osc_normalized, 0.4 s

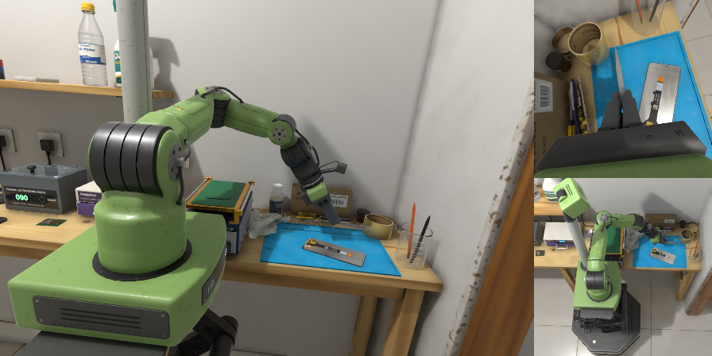R 394 351 826, 57 4 -82, -1 -100 -5, 9. Camera 236 -391 1151, -5 96 -29, 99 8 7

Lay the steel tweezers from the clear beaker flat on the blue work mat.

[0.004, -0.004, -0.208, -0.050, -0.054, 0.079, 0.85]
